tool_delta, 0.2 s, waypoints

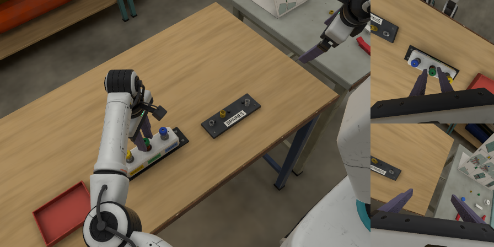R 326 657 683, -15 88 44, 62 -26 74, 128. L -183 768 436, 0 100 0, -32 0 -95, 33. Base. Camera 860, -7 84 54, 100 9 0

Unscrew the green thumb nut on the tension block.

R500500500500500500500 L500500500500500555500
